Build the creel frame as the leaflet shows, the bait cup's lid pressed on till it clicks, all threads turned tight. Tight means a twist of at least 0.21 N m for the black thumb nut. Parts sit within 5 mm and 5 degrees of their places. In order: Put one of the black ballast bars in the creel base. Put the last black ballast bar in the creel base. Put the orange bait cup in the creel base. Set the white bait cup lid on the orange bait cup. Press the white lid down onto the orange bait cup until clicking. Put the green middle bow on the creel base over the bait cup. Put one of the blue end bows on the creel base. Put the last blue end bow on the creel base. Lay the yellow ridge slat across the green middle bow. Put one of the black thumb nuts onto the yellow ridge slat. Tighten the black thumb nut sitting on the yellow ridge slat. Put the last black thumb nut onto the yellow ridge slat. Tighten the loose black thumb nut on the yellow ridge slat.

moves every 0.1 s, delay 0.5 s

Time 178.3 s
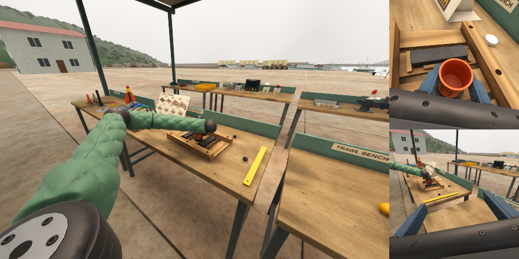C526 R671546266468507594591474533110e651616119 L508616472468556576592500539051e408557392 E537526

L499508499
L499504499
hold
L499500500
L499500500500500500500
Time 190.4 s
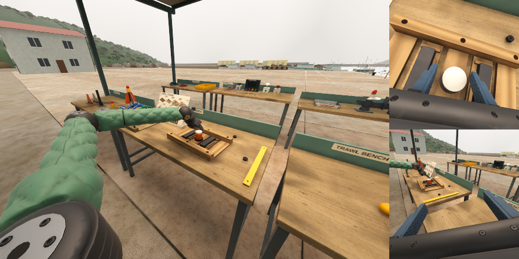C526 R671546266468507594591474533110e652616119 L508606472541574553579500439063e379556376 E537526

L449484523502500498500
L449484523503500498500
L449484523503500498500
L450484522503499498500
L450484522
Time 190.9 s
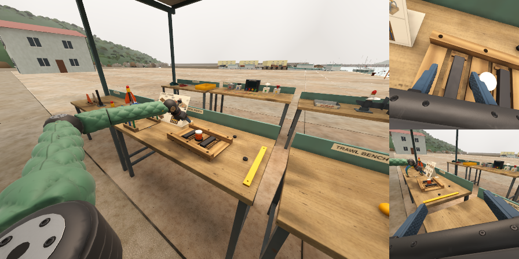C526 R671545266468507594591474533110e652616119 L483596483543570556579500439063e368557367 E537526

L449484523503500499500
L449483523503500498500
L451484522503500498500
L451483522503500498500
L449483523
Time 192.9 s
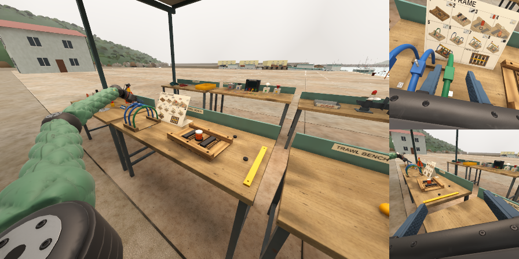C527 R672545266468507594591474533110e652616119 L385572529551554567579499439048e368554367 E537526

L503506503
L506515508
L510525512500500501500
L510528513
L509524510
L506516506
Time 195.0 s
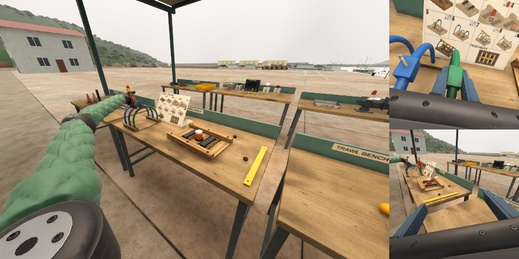C527 R672545266468507594591474533110e652616119 L390587537550555567580500440023e377558374 E537526

L500497498
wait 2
L500487498
L500478498
L500471497
L503470496
L514471491e495490495
L527475485
L539483478501501500500
L546491473
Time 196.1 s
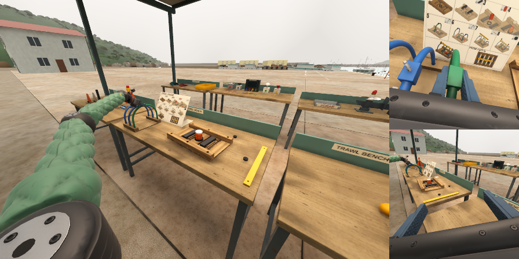C527 R672545266468507594591474533110e652616119 L390582537550555567580500440023e377557374 E537526

L550496472500502499500
L552497471
L552497472500502500500
L552497471500502500500
L551497471
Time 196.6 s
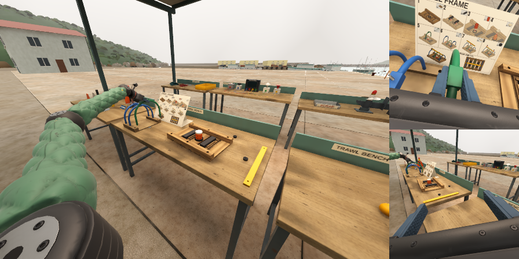C526 R672545266468507594591474533110e652616119 L402571530550555567580501439023e370554369 E537526

L551496471
L550496472500502500500
L550497472
L552497471500502500500
L550497472e506496505
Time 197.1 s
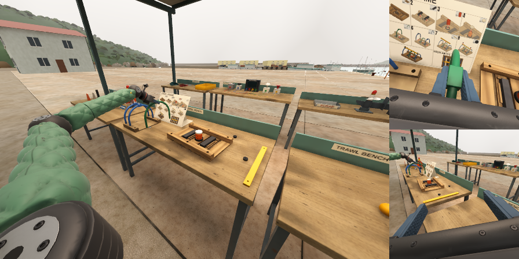C526 R672545266468507594591474533110e652616119 L428571517552555566578500438023e361555361 E537526

L551497472e508496507
L550496472500501500500e510495508
L551497471500502500500
L550496472
L551498472
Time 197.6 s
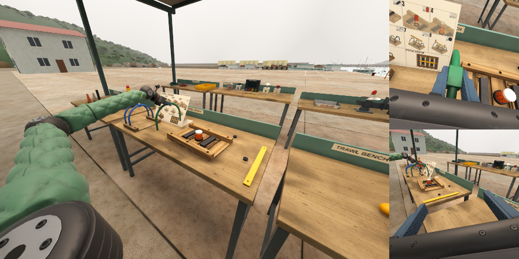C526 R671545266468507594591474533110e652616119 L454571503553555565577500436023e360556360 E537526

L551498472500501500500
L551498471500502500500
L550498472
L549499472e521494517
L546500474500501500500e522491517
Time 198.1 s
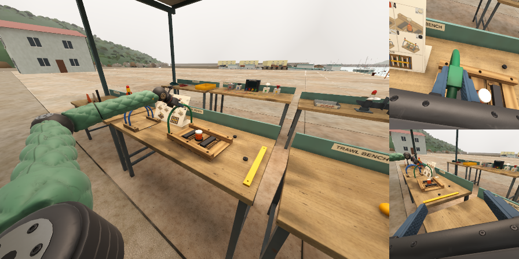C526 R671545266468507594591474533110e652615119 L480570489554555564576500435023e362554363 E537526

L533505481e517495513
L519511488500501500500
L506510495
hold
hold
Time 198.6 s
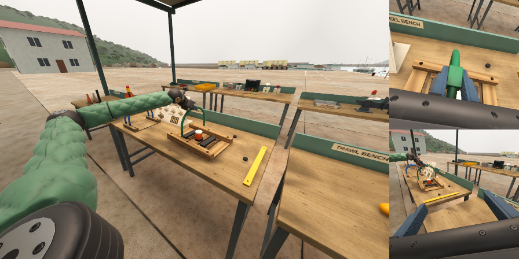C526 R671545266468507594591474533110e652616119 L506571475555555563575500434023e370553369 E537526

hold
L500498499
hold
L499499500
L499499500
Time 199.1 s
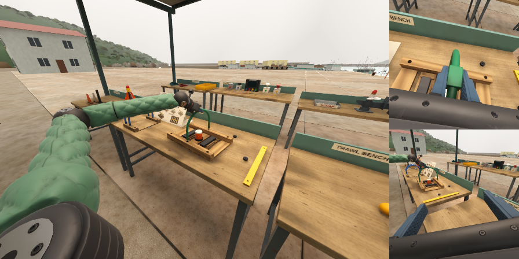C526 R671545266468507594591474533110e652615119 L513574471556555562574500433023e374551372 E537526

L499499500
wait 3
L499503499
L499507498500500499500
L498510499
L498509499
L499505499
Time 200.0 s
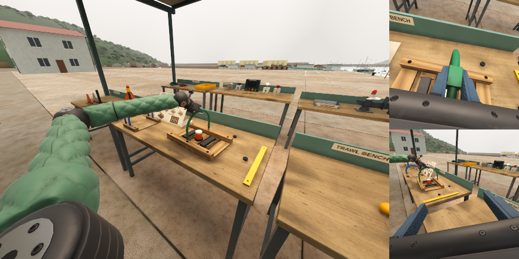C526 R671545266468507594591474533110e652615119 L513574472556555562574500433023e374551372 E537526

hold
hold
hold
hold
L500505499
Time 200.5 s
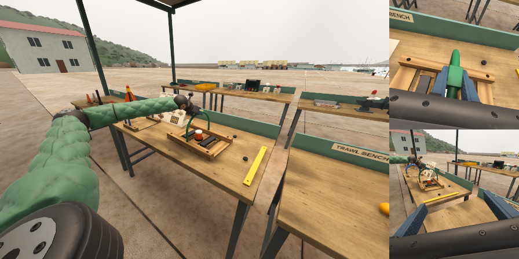C526 R671545266468507594591474533110e652615119 L512579472556555562574500433023e373553372 E537526

L500512499
L500514499
L499512499
L499509499
L499505499500500500519
L500501499
hold
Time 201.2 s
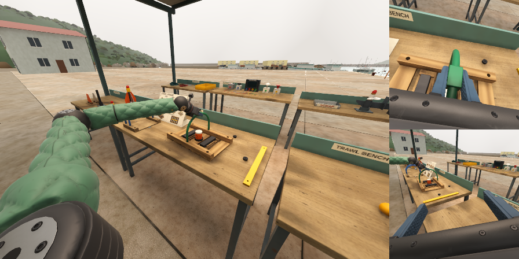C526 R671545266468507594591474533110e652615120 L513581472556555562574500433023e373553372 E537526

hold
hold
hold
hold
hold
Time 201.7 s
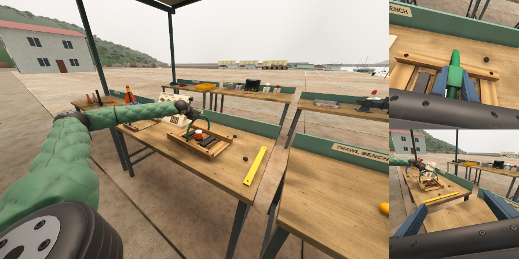C526 R671545266468507594591474533110e652615119 L513586472556555562574500433032e373554372 E537526

L499490499
L499481499
L499474499
L500473499
L500471499
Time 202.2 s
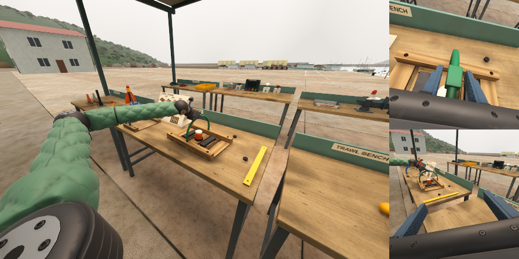C526 R671545266468507594591474533110e652615119 L513586472556555562574500433042e373554372 E537526

L500473499e506492504
L499482499e503493502
hold
L499498499
hold
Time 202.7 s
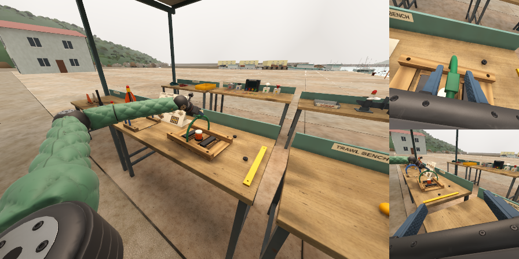C526 R671545266468507594591474533110e652615119 L512578472556555562574500433042e373553372 E537526

hold
hold
B500502501
B501508504
B503518508
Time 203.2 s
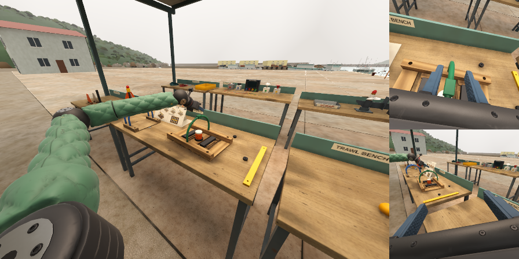C526 R671545266468507594591474533110e652616120 L512571472556555562574500433042e374551372 E537526

B504528512
B505538517
B506546521
B507553524
B507558526
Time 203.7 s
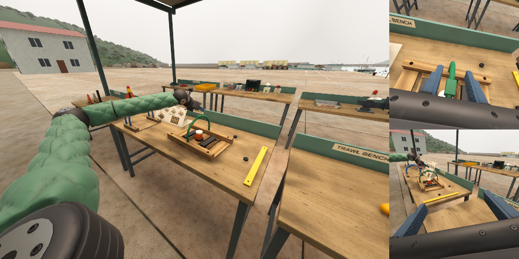C526 R671546266468507594591474533110e651616120 L512570472556555562574500433042e373551373 E537526

B507562529
B508567531
B508568531
B509569532
B508565530
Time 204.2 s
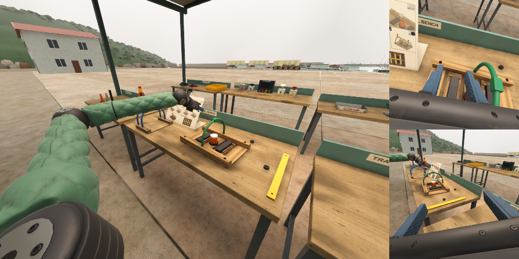C526 R671545267468507594591474533110e652615120 L512571472556555562574500433042e373551372 E537526

B508564530
B507558527
B506551524
B506546521
B505537517
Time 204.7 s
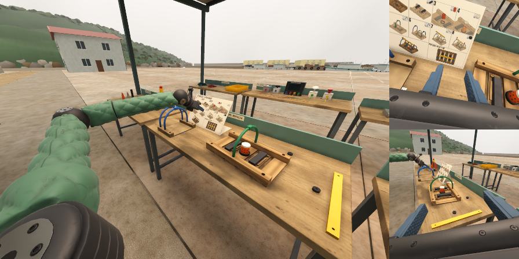C527 R671545266468507594591474533110e652615119 L512571472556555562574500433042e374551372 E537526

B504527512
B502518508
hold
hold
hold
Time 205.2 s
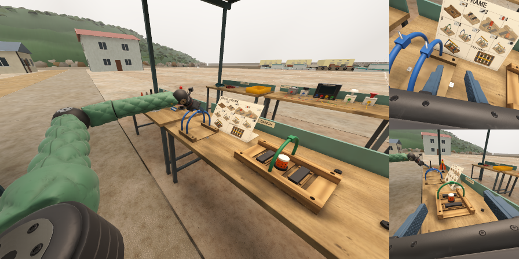C527 R671545266468507594591474533110e652616119 L513571471556555562574500433042e374551372 E537526

hold
hold
hold
hold
hold
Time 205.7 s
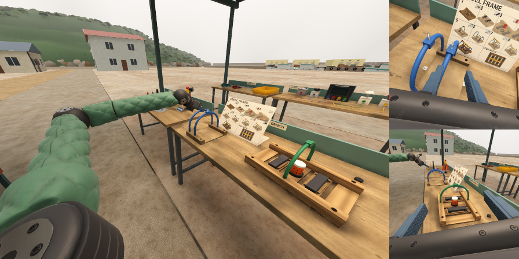C527 R672545266468507594591474533110e652616119 L513571471556555562574500433042e374551372 E537526

hold
E492501
E469504
E435507
E402510
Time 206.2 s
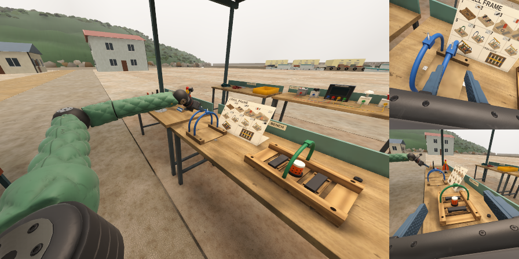C526 R671545266468507594591474533110e652615119 L512571472556555562574500433042e374551372 E537526

E382512
E379513
E396511
E428508
hold
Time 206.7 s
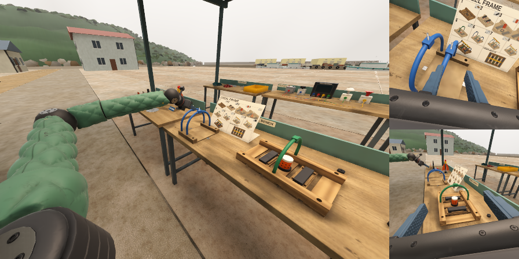C527 R667545283459507591587474541110e662615135 L489571472550555567580500440042e360551359 E531527

hold
hold
hold
hold
hold
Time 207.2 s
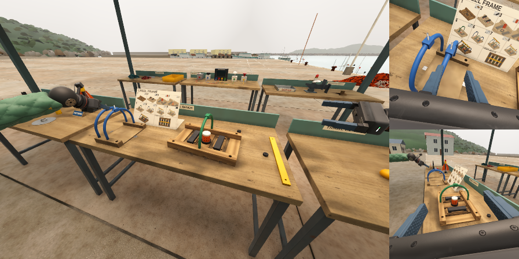C531 R612544361417507555552474581110e686614233 L361569427507555583600500492042e311549264 E499530

L492498508500502500500
L484498517500504500505
L474498528500507500500
L468498534500509500500
L465498538500509500500
L466498537500509500500
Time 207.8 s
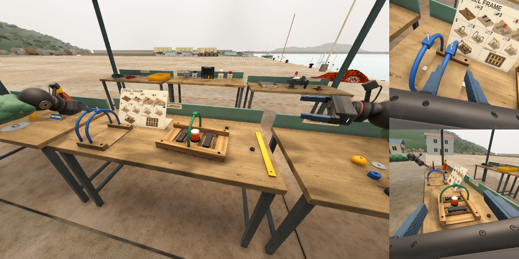C531 R604544367414507550547474584110e685614244 L349569419502555584600500498042e309549253 E496531

L474499529500507500500
L481500520500505501500
L491500509e506498517
hold
L500497498501500500500
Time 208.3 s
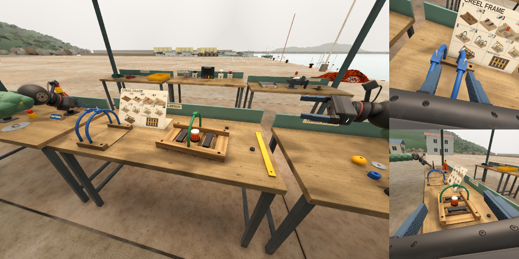C531 R604544368414507550547474584110e685614244 L336569433512555582599500485047e312549263 E496531

hold
hold
hold
hold
L500498499
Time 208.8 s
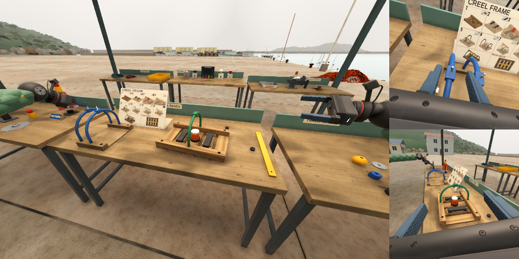C531 R604543367414507550547474584110e685614243 L328569443518556581597500478047e315548271 E496531

L499498498
hold
hold
hold
L501507504499500500500
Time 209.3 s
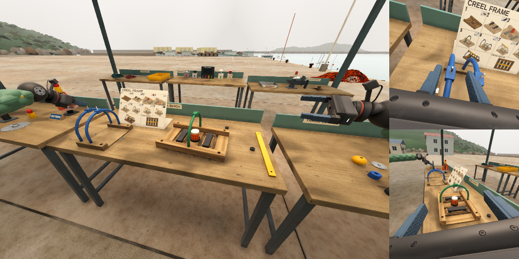C531 R604543367414507550547474584110e685614244 L328569443519555581597500478047e315548271 E496531

L502516510
L504526515
L505529516
L504526514
L503518510
L502509505
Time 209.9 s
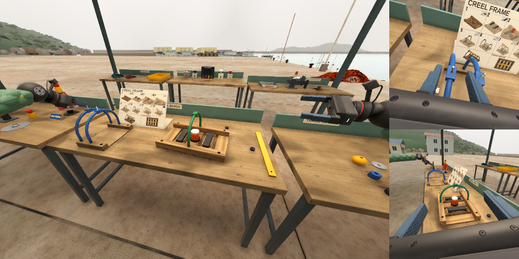C531 R604543367414507550547474584110e685614244 L327570443519555581597500478047e315549272 E496531

L501504501
L500500500
hold
hold
L501498499500500500460
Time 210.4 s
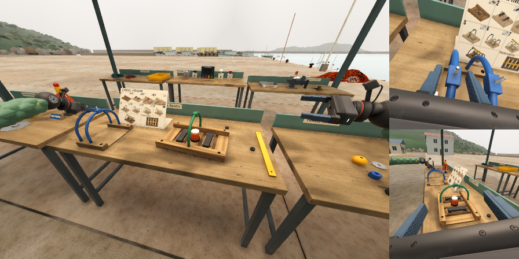C531 R604543367414507550547474584110e685614243 L329583450519556581597500477047e318552279 E496531

L501498499500500500460
L501498499500500500460
L500498498500500500460
hold
hold
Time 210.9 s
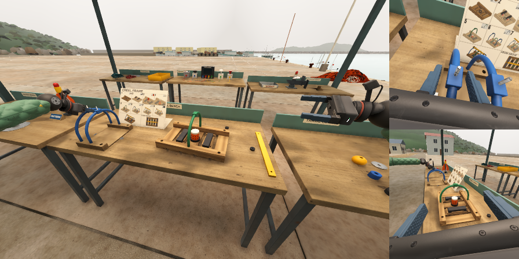C531 R604543367414507550547474584110e685614243 L329585451519556581597500478047e318553280 E496531

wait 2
L500489499
L500479499
L501471499
L502468499e504488508
L504458499
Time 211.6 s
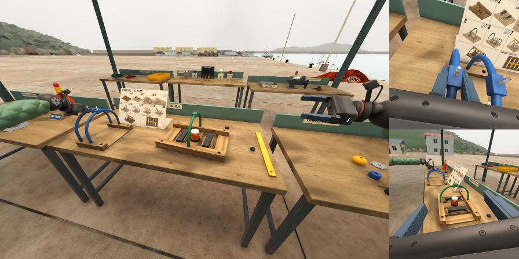C531 R604543367414507550547474584110e685614244 L329585451519556581597500478023e318553280 E496531

L507450499
L510444499
L514441499
L518442499
L523447498e508480512
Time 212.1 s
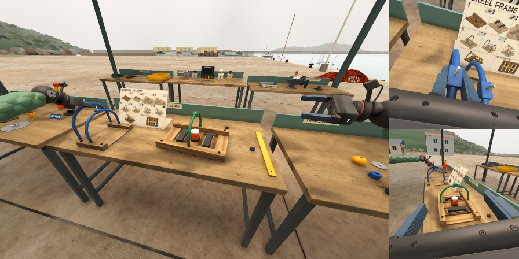C531 R604543367414507550547474584110e686613243 L329573451519556581597500478023e319549280 E496531

L534455498500501500500e508482511
L544464498e509483513
L552480498501501500500e508489512
L556493497501501500500e507493511
L557503497500502500500e507495512
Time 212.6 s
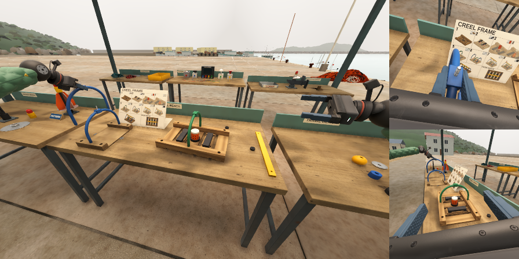C531 R604543367414507550547474584110e686613244 L336546451519556581597500478023e320541282 E496531

L557508497
L556509497
L557510497500501500500
L557510497500502500500e512495519
L556510497
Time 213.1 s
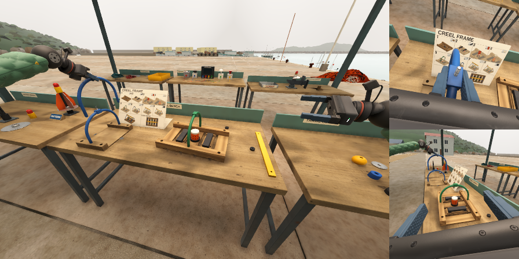C531 R604543367414507550547474584110e685614243 L360535451520556581597500476023e323534285 E496531

L555509497
L557509497500501500500
L556510497500502499500e517496525
L555510497e518496525
L555510497500501500500e520495526
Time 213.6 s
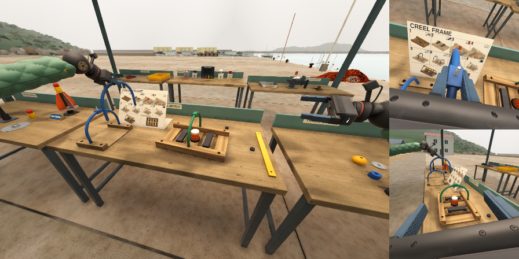C531 R604544367414507550547474584110e685614243 L389541450521556580597500474023e326532291 E496531

L556511497500501500500e522497528
L555512497500502500500e523499529
L553516497e523503529
L551523497e524505529
L548528497500501500500e523509528
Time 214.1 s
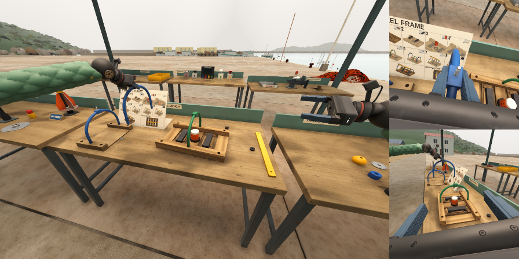C531 R604544367414507550547474584110e685614243 L418547449523556580596500472023e332529300 E496531

L546532497e524511528
L540532497500501500500e522514526
L527529497e517514520
L515524497e510514513
L504513498e506508507
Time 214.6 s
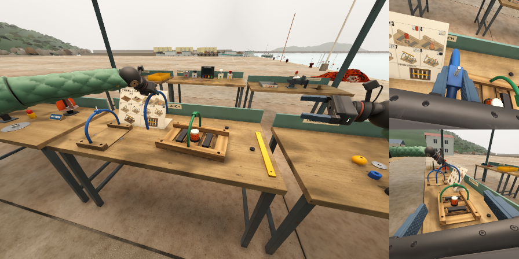C531 R604544367414507550547474584110e685614243 L446556449524556579596500470023e342528313 E496531

hold
hold
hold
hold
hold
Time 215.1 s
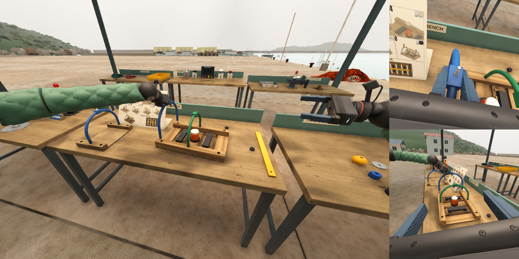C531 R603544367414507550547474584110e684614243 L461572448525556579595500469023e350534322 E496531

L498499499
L497499499
hold
hold
hold
L499503499
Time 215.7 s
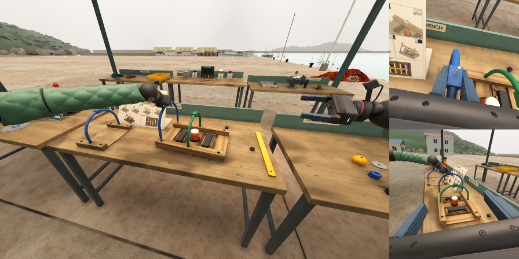C531 R603543367414507550547474584110e685613243 L461572448525556579595500469023e350534323 E496531

L499508498
L499511498500500499500
L499509499
L499505499
hold
hold
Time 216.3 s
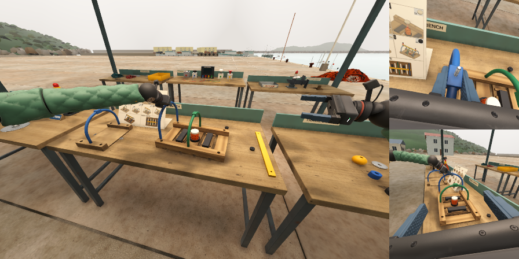C531 R603543367414507550547474584110e685613243 L461572448525556579595500469023e350535323 E496531

hold
L499505499
L499512499
L499515499e504508505
L499512499
